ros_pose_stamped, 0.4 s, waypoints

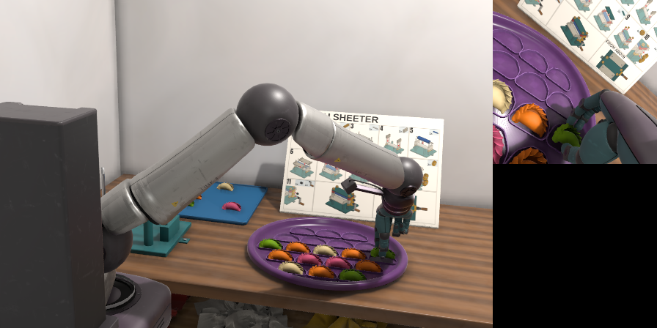R 467 -484 30, 0 0 -100, 100 1 0, 26, tips 15 25 124, 24 66 125, 6 66 125, -10 41 61, -21 40 55. Base. Camera -701 -413 547, 94 20 -28, 22 -98 3
pose: {position: {x: 0.4667, y: -0.4845, z: 0.0305}, orientation: {x: 0.704, y: 0.710, z: 0.000, w: 0.001}}
gripper: {position: 0.0260}
thumb: {thumb_x: 0.0152, thumb_y: 0.0250, thumb_z: 0.1240}
index: {index_x: 0.0238, index_y: 0.0660, index_z: 0.1253}
middle: {middle_x: 0.0064, middle_y: 0.0660, middle_z: 0.1249}
ring: {ring_x: -0.0097, ring_y: 0.0408, ring_z: 0.0607}
little: {little_x: -0.0213, little_y: 0.0400, little_z: 0.0553}
base: {forward: 0.0000, left: 0.0000, turn_left: 0.000}

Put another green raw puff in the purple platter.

pose: {position: {x: 0.4668, y: -0.4839, z: 0.0229}, orientation: {x: 0.707, y: 0.707, z: 0.003, w: 0.003}}
gripper: {position: 0.0111}
thumb: {thumb_x: 0.0166, thumb_y: 0.0299, thumb_z: 0.1232}
index: {index_x: 0.0232, index_y: 0.0624, index_z: 0.1245}
middle: {middle_x: 0.0064, middle_y: 0.0650, middle_z: 0.1243}
ring: {ring_x: -0.0098, ring_y: 0.0409, ring_z: 0.0604}
little: {little_x: -0.0210, little_y: 0.0400, little_z: 0.0553}
base: {forward: -0.0001, left: -0.0002, turn_left: 0.000}
